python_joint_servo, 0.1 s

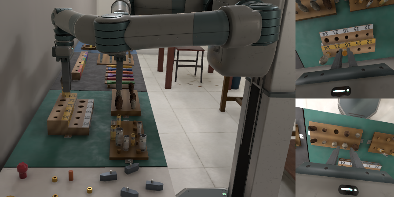R joints 89 34 -97 124 -96 84 -90, 481 -117 107, 0 0 -100, -1 100 0, 42. L joints 85 9 -87 72 -95 91 -116, 678 -16 121, -2 0 -100, -1 100 0, 20. Torso joints 673. Base. Camera 489 1169 522, -10 -93 -34, -100 8 5
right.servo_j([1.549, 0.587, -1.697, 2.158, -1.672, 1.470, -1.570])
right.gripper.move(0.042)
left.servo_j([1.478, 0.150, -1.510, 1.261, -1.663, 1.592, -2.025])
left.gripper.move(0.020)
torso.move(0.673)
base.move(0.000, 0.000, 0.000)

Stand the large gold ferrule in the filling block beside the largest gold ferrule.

right.servo_j([1.545, 0.587, -1.698, 2.158, -1.674, 1.469, -1.571])
left.servo_j([1.472, 0.038, -1.521, 1.075, -1.683, 1.562, -2.098])
left.gripper.move(0.000)
